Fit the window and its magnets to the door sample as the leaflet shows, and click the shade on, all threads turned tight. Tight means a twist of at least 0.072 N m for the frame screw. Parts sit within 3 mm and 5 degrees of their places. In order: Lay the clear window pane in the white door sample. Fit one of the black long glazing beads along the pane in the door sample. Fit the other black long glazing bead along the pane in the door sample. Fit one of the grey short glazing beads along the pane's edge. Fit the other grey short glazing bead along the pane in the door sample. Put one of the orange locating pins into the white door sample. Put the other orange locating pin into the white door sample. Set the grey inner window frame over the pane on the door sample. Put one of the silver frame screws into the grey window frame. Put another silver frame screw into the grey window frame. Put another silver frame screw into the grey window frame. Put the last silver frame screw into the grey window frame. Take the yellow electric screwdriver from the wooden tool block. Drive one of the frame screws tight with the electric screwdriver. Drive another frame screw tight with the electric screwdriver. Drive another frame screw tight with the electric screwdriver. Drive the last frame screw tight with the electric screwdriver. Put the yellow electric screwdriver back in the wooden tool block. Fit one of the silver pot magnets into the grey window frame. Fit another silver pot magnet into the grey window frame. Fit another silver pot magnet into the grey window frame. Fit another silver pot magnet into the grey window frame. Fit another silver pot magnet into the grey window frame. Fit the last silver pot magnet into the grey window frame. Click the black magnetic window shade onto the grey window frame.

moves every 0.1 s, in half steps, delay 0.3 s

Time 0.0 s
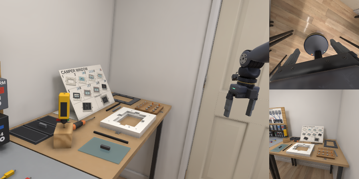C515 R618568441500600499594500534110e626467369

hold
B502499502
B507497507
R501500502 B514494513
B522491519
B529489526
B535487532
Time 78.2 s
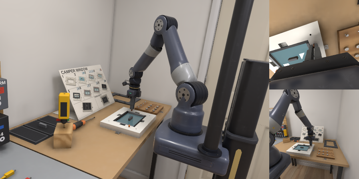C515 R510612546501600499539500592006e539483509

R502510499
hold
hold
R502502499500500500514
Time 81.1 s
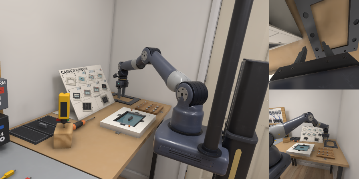C515 R488613606501600498541501591054e529525539

hold
hold
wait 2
R501496497
hold
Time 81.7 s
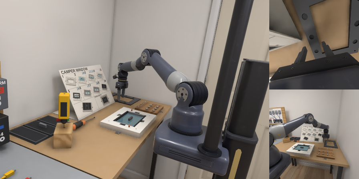C515 R488615606501600499541501591054e528526539

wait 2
R502506499
R502514499
R502522499501500502500
R502526499
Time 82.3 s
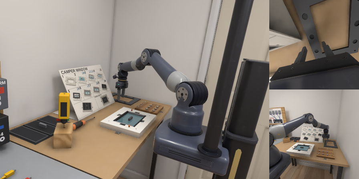C515 R488615606501600499541501591054e528526539

R502524499
R500518500
R502508499
hold
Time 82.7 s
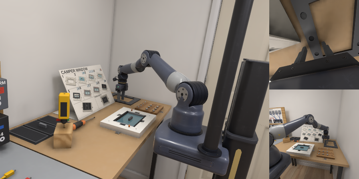C515 R488621606500600499541501591054e528529540

hold
R501498497500500500460
R501498497500500500460
R502498499500500500460
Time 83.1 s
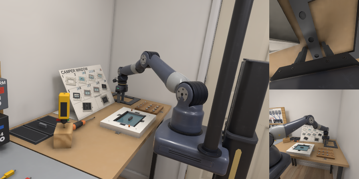C515 R488622606500600499541501591054e528529540

R502498499500500500460
hold
hold
hold
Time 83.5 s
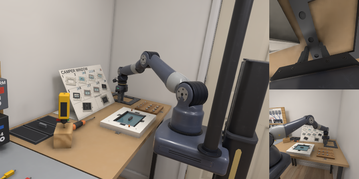C515 R488622606500600499541501591039e528530540

hold
R502484499
R502468499
R502446499
R509430496
R533434486
R561452474
